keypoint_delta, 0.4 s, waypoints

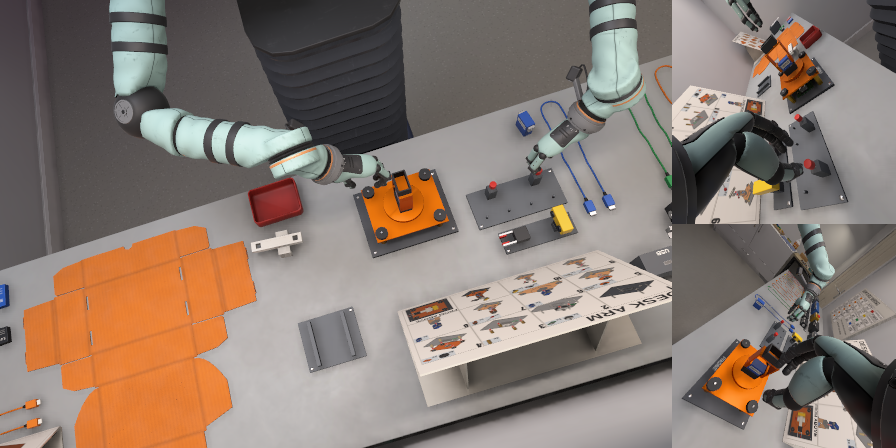R -86 910 404, 0 100 -1, 99 0 12, 32, tips 13 17 105, 21 61 105, 5 62 105. L 255 1013 475, -1 100 0, 81 1 59, 24, tips 13 -21 105, 20 -58 105, 5 -58 106. Base. Camera 1124, -14 93 33, 99 15 0

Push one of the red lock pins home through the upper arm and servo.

R351478471504499519493500486t500500500i500499500m500500500 L500500500503499503496499498t500501499i500500500m500500500 B500500500
